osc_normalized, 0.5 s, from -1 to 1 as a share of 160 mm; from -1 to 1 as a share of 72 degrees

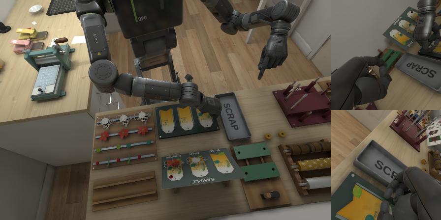R 445 141 25, 0 1 -100, 17 98 0, 0, tips 18 35 106, 19 56 107, 7 43 68, -10 41 61, -22 40 55. L 392 384 162, 23 -16 -96, -80 54 -28, 0, tips 33 -78 94, 29 -110 122, 6 -40 64, -10 -38 59, -22 -38 55. Base. Camera 786 -104 747, -50 6 -86, 28 96 -9

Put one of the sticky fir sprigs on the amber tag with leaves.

[0.001, -0.001, -0.046, -0.006, -0.004, 0.000, 1.00, 0.000, 0.000, 0.000, 0.000, 0.000, 0.000, 0.000, 0.000, 0.000, 0.000, 0.000, 0.000, 0.000, 0.000, 0.000, 0.000, -0.002, 0.001, 0.000, 0.000, 0.000, 1.00, 0.000, 0.000, 0.000, 0.000, 0.000, 0.000, 0.000, 0.000, 0.000, 0.000, 0.000, 0.000, 0.000, 0.000, 0.000, 0.000, 0.000, 0.000]
